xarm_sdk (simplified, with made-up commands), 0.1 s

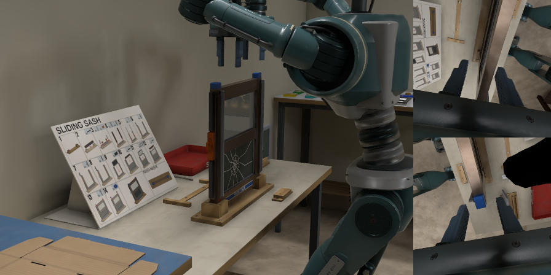R 377 -148 433, 0 5 -100, 100 0 0, 44. L 388 1 423, 0 1 -100, -100 1 0, 44. Base. Camera -308 1478 558, 45 -87 -21, -89 -46 0
right.set_servo_cartesian([377.0, -148.3, 432.7, -179.9, -3.0, 89.7])
right.set_gripper_position(343)
left.set_servo_cartesian([388.4, 1.1, 422.7, -179.8, 0.6, -90.6])
left.set_gripper_position(337)
base.move(0.0, 0.0, 0.0)

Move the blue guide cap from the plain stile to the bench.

right.set_servo_cartesian([383.0, -159.0, 421.7, -179.8, 1.1, 89.7])
left.set_servo_cartesian([388.5, 1.7, 422.7, -179.7, 0.4, -90.6])
